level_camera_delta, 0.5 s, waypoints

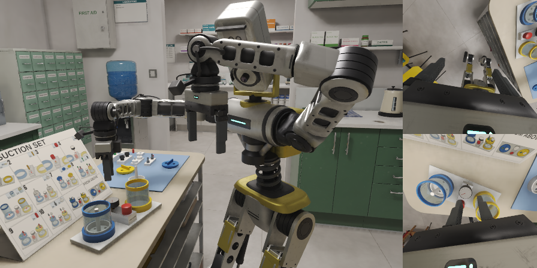R -305 361 876, 0 100 0, -13 0 99, 34. L 8 188 651, 0 100 0, -53 0 85, 110. Base. Camera 520, 0 25 97, 100 1 0

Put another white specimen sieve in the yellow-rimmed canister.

R516513705500484499500 L500500500500500500500 B500500500
